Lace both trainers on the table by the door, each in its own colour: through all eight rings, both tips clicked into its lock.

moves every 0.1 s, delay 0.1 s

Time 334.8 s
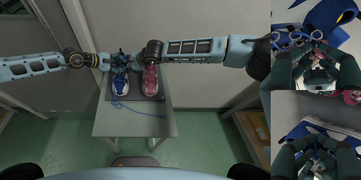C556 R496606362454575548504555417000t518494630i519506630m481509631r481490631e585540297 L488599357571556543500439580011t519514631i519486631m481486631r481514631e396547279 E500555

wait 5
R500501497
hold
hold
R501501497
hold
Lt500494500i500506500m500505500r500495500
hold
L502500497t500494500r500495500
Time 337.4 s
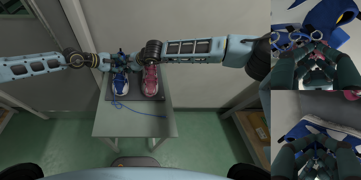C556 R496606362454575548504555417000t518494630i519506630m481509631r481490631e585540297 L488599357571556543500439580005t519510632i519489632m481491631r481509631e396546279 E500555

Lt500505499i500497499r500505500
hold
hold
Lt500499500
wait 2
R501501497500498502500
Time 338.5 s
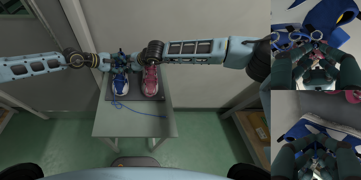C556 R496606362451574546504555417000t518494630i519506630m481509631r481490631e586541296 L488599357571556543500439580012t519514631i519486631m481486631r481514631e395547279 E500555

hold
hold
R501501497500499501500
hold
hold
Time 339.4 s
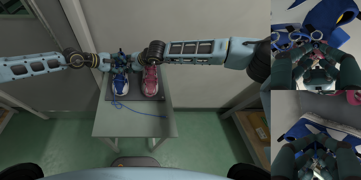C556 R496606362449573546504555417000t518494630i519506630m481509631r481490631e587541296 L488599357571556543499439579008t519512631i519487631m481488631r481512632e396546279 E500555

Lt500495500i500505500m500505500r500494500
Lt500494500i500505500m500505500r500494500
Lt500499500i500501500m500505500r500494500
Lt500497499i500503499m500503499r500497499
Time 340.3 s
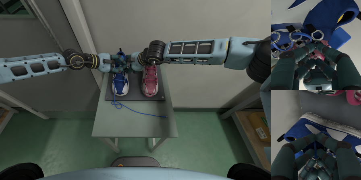C556 R496606362449573546504555417000t518494630i519506630m481509631r481490631e587541296 L488599357571555544499439579000t519507632i519491632m481493631r481506632e395547279 E500555

hold
hold
Rt500504498i500493497m500491496r500510496 L502501498
Rt500499499i500500499m500497498r500504498
Rt500493500i500507500m500504499r500497499
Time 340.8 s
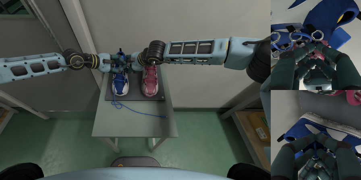C556 R496606362449573546504555417000t518494630i519506630m481509631r481490631e587541296 L488599357571555544499439579000t519507632i519491632m481493631r481506632e395547279 E500555

Rt500491501i500509501m500506500r500495500
Rt500493501m500506500r500495500
L501500497
Rm500502500
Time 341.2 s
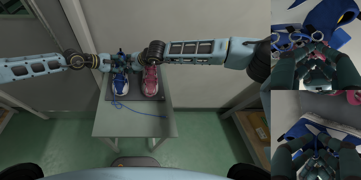C556 R496606362449573546504555417012t518485631i519514631m481514631r481486631e587541296 L488599357571555544499439579000t519507632i519491632m481493631r481506632e396547279 E500555

hold
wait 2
R502500497
R504499496
R507498495 L500499497
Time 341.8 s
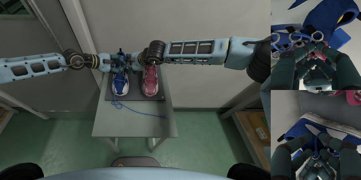C556 R497606362449573546504555417014t518485631i519515631m481516631r481485631e587541296 L488599357571555544499439579000t519507632i519491632m481493631r481506632e395547279 E500555

R510497495 L497498496
R513496494501498500500 L494496494
R515494494502496501500 L490495493
R515492493504493502500 L487492492497498500500
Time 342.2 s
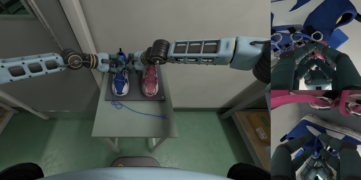C556 R500604361448573545506556417014t518485631i519515631m481516631r481485631e592540294 L486598356571555544498439579000t519506632i519491632m481493631r481506632e394547277 E500555

R515490492506490502500 L482489491493496498500
R513489491508488502500 L479486489489493497500
R510488491508487502500 L476484489485491496500
R505489491508487502500 L476483488482490495500
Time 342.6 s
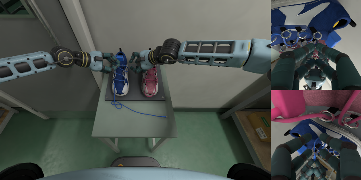C556 R505600359441567544515563424014t518485631i519515631m481516631r481485631e599541291 L478594354570558542491449585000t519506632i519491632m481493631r481506632e389546271 E500555

R500490491508487503500 L476483489481490494500
R495491490509486503500 L480485491482492491500
R491492489509486503500 L487489494485496487500
R489492489509486502500 L494494497488499483500
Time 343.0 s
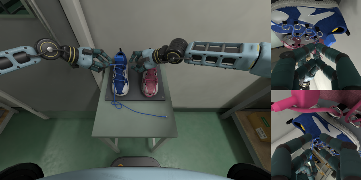C556 R504596357432561540525571434014t518485631i519515631m481516631r481485631e602543289 L471589351572559537478470593000t519506632i519491632m481493631r481506632e386546266 E500555

R488492489508487502500 L499498499491501480500
R488492490508487502500 L503500500493502478500
R487491490509487503500 L505501500494503477500
R487491490509487503500 L506501500495503477500
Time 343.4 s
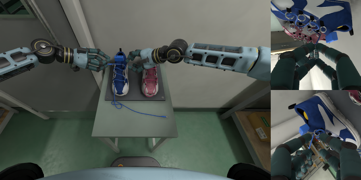C556 R499593354424556534533577446014t518485631i519515631m481516631r481485631e603547289 L472588351586542530474486596000t519506632i519491632m481493631r481506632e386552266 E500555

R488491489509486503500 L507501501495503477500
R488491490509486503500 L507501501495503477500
R488492490509486503500 L507502501495503477500
R488492490509487503500 L507502501495503477500
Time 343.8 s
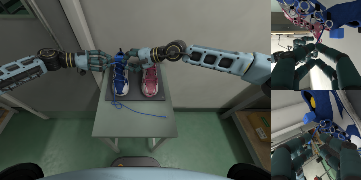C556 R495590351417550526538584460014t518485631i519515631m481516631r481485631e602553289 L474587352595519524476499597000t519506632i519491632m481493631r481506632e388560268 E500555

R487491490509487502500 L508502500495503477500e520526518
R488491491508488502500 L507502500495503479500
R490493492507489502500 L506501500496502482500
R492496493505492502500 L505501499497501487500
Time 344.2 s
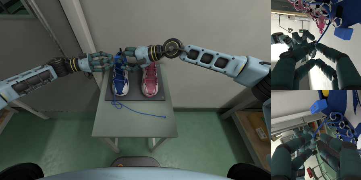C556 R490587349413546518541588474014t518485631i519515631m481516631r481485631e600558290 L476588352598495520481510598000t519506632i519491632m481493631r481506632e393568271 E500555

R493499496
R494502499
R493503500 L500500498500500499500
R493504500
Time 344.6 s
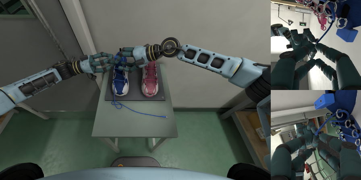C556 R488587348412544516540589478014t518485631i519515631m481516631r481485631e598560291 L477587353597489520482513597000t519506632i519491632m481493631r481506632e394570271 E500555

R495504500
R497503500
L501500498
hold
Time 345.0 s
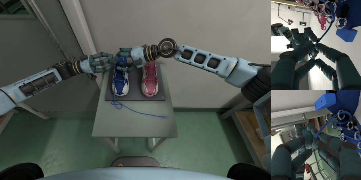C556 R486588349412544516540589478014t518485631i519515631m481516631r481485631e596560291 L477587353597489520482513597000t519506632i519491632m481493631r481506632e394570271 E500555

hold
hold
hold
L501500497
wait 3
R501501497500501502500t500505500i500495500m500495500r500505500
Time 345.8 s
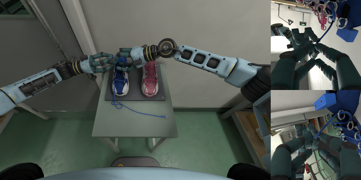C556 R486588349412544516540589478014t518485631i519515631m481516631r481485631e596560291 L477587352597489520482513597000t519506632i519491632m481493631r481506632e394570271 E500555

R501501496500501504500 L501500498
R501501496t500505500i500495500m500495500r500505500
R501500497500501502500t500505500i500495500m500495500r500505500
Rt500505500i500495500m500495500r500505500
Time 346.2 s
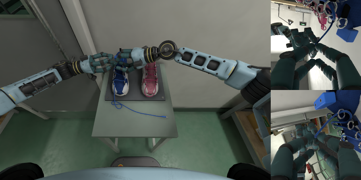C556 R486588349410541516537590477003t518490631i519510631m481510631r481490631e597562290 L477587352597489520482513597000t519506632i519491632m481493631r481506632e394570271 E500555

Rt500503500i500499500m500495500r500505500
Rt500500499m500495500r500505500
Rm500495500r500505500
Rm500494500r500506500
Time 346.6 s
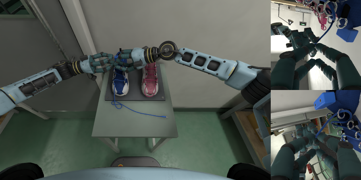C556 R486588349410541517537590477003t518491631i519510632m481507632r481493632e597562290 L477587352597489520482513597000t519506632i519491632m481493631r481506632e394570271 E500555

Rt500501500i500497499m500497499r500503499 Lt500496498i500506498m500505498r500495498
Rt500505498i500492497m500492496r500508496 Lt500499499i500502499m500502499r500498499
Rt500508497i500487495m500488493r500512493 Lt500501500i500499500m500499500r500501500
Lt500503500i500497500m500497500r500503500
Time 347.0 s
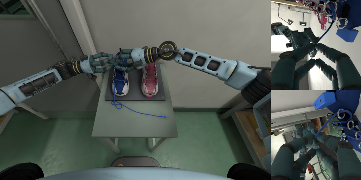C556 R486588349410541517537590477001t518491631i519509632m481506632r481494632e597562290 L477587352597489520482513597001t519507632i519490632m481492632r481506632e394570271 E500555

Lt500505500i500495500m500495500r500505500
Lt500508499i500493499m500494499r500508499
Lt500505499i500497499
Lr500504499
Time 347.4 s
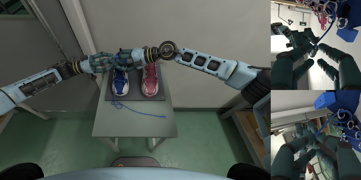C556 R486588349410541517537590477001t518491631i519508632m481506631r481494631e597562290 L477587352597489520482513597013t519514631i519485631m481487631r481513631e394570271 E500555

hold
Li500501500
L500500498
L497501497
R501500498500500499500 L494502496
R501500499502498496500 L489503496502500502500
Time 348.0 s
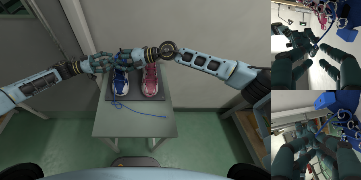C556 R486588349410541517537590477001t518491631i519508632m481506631r481494631e597562290 L476588352597489520482513597013t519514631i519486631m481486631r481514631e393570271 E500555

R501499501504497492500 L486503496504500504500
R501497503507495487500 L487500497508500508500
R501496504508494483500 L490496498512499512500
R502496506509494481500 L493492499514499515500
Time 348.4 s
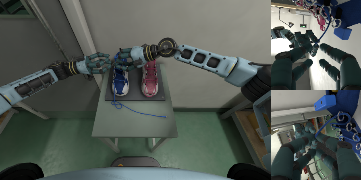C556 R486588350414549515547587483001t519491631i519508632m481506631r481494631e595557293 L472588352598494519481506598012t519514631i519486631m481486631r481514631e391568269 E500555

R502496506510493481500 L495491500515499516500
R502497506510493481500 L497491500516499517500
R502496505510493481500 L498491501516499517500
R502497505510494480500 L498491501516498517500
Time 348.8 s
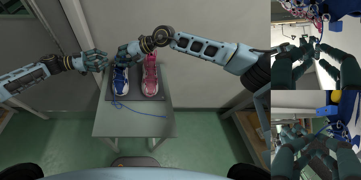C556 R487587353426566515566575498001t519491631i519508632m481506631r481494631e589548296 L470586352597509521481484597012t519514631i519486631m481486631r481514631e389563268 E500555

R503496506510494480500 L498490500516498517500
R503496506510494480500 L498490500516499517500
R502496505509493481500e468482507 L498490500516499517500
R502497505509493481500 L498490501516499516500
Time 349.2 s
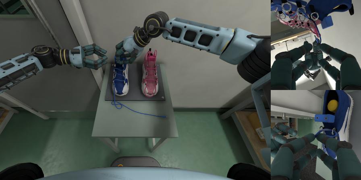C556 R488586355442580518582557511001t519491631i519508632m481506631r481494631e582540298 L469583353593525526485462591012t519514631i519486631m481486631r481514631e387557266 E500555

R502497505510493481500 L498490501516498516500
R502497505510493480500 L498491500515499517500
R502497505510493480500 L499491500515499517500
R502498505510493481500 L499492500513499515500
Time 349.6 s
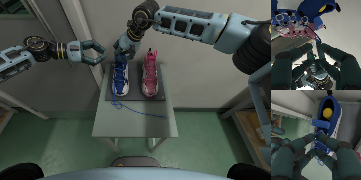C556 R489585358460589523591534524001t519491631i519508632m481506631r481494631e573534299 L468579354587537533493443582012t519514631i519486631m481486631r481514631e385553264 E500555

R502499506510494481500 L499494499511499512500
R500500507509494483500 L500496499507499507500
R499502508507495485500
R499503507506496488500
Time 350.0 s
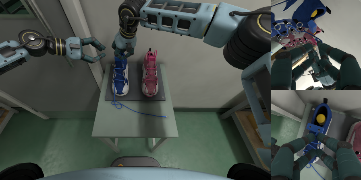C556 R489585361478593531593511534001t519491631i519508632m481506631r481494631e564530298 L467578355581544539500433574012t519514631i519486631m481486631r481514631e385551263 E500555

R499504506504497492500
R500503502503499496500
hold
R502501498
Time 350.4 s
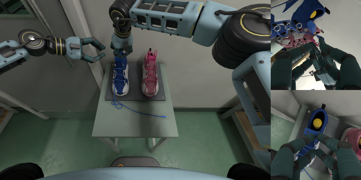C556 R489586364486593534593500537001t519491631i519508632m481506631r481494631e560530298 L467578355581544539500433574012t519514631i519486631m481486631r481514631e385551263 E500555

hold
R502500498500500500500
hold
hold
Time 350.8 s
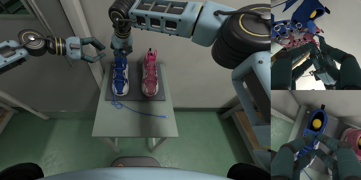C556 R489586364486593535593500537001t519491631i519508632m481506631r481494631e560530298 L467578355581544539500433574012t519514631i519486631m481486631r481514631e385551263 E500555

R502502497501500500500t500508497i500488494m500488494r500512494
R503503497m500487494r500513494
R503504497i500487494
R503504497
R502505497
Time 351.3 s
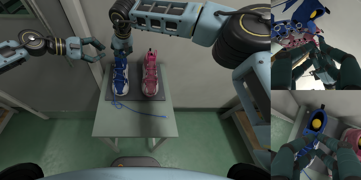C556 R489586364486593535593500537001t519492631i519509631m481506631r481494631e560530298 L467578355581544539500433574012t519514631i519486631m481486631r481514631e385551263 E500555

R502504497
R502503497
hold
hold
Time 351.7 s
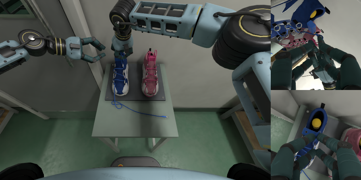C556 R489588364486593535593499537001t519491631i519509631m481506631r481494631e560531298 L467578355581544539500433574012t519514631i519486631m481486631r481514631e385551263 E500555

hold
R501503498t500511495i500482491m500482491r500518491
R501504497t500512494i500481490m500481490r500519490
R501506497
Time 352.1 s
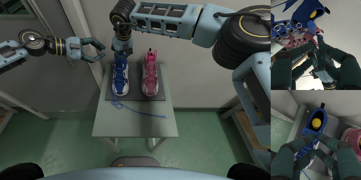C556 R489588364486593535593500537001t519492631i519508631m481505631r481495631e560531298 L467578355581544539500433574012t519514631i519486631m481486631r481514631e385551263 E500555

R502507497
R502506498
R502505498
R501505498
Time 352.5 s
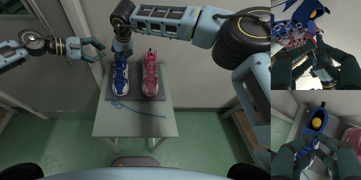C556 R489589364486592536593499537000t519492631i519508631m481505631r481495631e560531299 L467578355581544539500433574012t519514631i519486631m481486631r481514631e385551264 E500555

R501505498
R501505498500500500500
R502504498
hold
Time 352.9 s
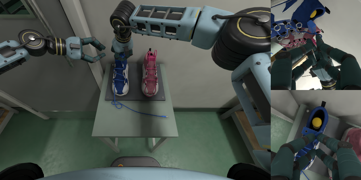C556 R489590364486592536593500537000t519492631i519508631m481505631r481495631e560532299 L467578355581544539500433574012t519514631i519486631m481486631r481514631e385551264 E500555

hold
R502505498
R502507498
R502508498
R502509499
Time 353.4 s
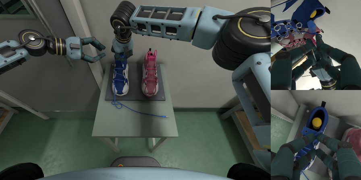C556 R489590364486592536593500537000t519492630i519508631m481505631r481495631e561532299 L467578355581544539500433574012t519514631i519486631m481486631r481514631e385551264 E500555

R501510498
R501509498
R502509497
hold
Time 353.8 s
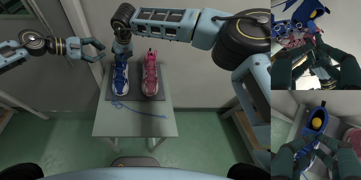C556 R489591364486592537593500537000t519492630i519509631m481505631r481495631e561532299 L467577355581544539500433574012t519514631i519486631m481486631r481514631e385551264 E500555

R502509498
hold
hold
R502504498
R502499498
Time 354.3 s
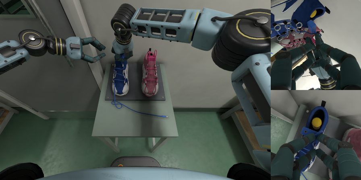C555 R489591365486592537593500537000t519492630i519508631m481505631r481495631e561532299 L467578355581544539500433574012t519514631i519486631m481486631r481514631e385551264 E500555

R501498498
R501497497499500500500
hold
R502498497t500510496i500484493m500484492r500516492
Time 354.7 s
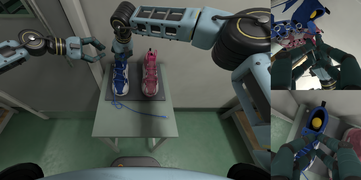C556 R489590364486592536593500537001t519492630i519509631m481505631r481495631e561532298 L467578355581544539500433574012t519514631i519486631m481486631r481514631e385551263 E500555

Rt500509497i500485494m500485493r500515493
Rt500510496i500484493m500484492r500516492
Rt500512495i500482491m500482490r500518490
Rt500512494i500481490m500481489r500519489
hold
Rm500481490r500519490
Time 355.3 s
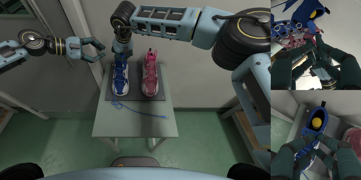C556 R489590364486592535593500537000t519492631i519508631m481505631r481495631e561532298 L467578355581544539500433574012t519514631i519486631m481486631r481514631e385551263 E500555

hold
Rm500482490r500518490 Lt500504500i500496500m500496500r500504500
R502500497t500507496i500487493m500488493r500512493
R502502497t500498499i500499498m500501498r500499498
Rt500492500i500507499m500510499r500490499
Rt500492501i500509500m500510500r500489500
R502498496t500493501i500509501m500509501
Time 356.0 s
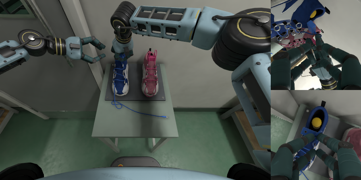C556 R489590364486592536593500537008t519487630i519511630m481510630r481490630e561532299 L467578355581544539500433574020t519518631i519482631m481482631r481518631e385551263 E500555

R502494496t500497501i500504501
R502488495i500501500
R503484494m500501500 L501500498
R505477489t500501500
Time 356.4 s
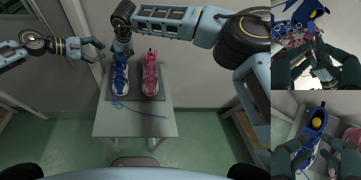C556 R489588363486592536593500537018t519483632i519517631m481516631r481483631e562530298 L467578355581544539500433574020t519518631i519482631m481482631r481518631e385551263 E500555

R508474484t500501499 L502500497500500501500
R513474478498504501500 L507502493499499503500
R519480474496508503500 L514505488497499506500
R525493474493513505500 L521508483495498509500e507489515
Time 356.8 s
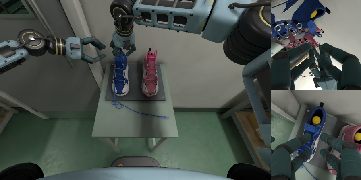C556 R491580359486592536593500536017t519484631i519517631m481517631r481483631e565526297 L468578354580545539501433575020t519518631i519482631m481482631r481518631e385550263 E500555

R528505476491517506500 L527511479493497512500
R530514478489519506500 L530512476493497513500
R530517479489519506500 L531512475492497514500
R529517479489519507500 L530512475492496514500
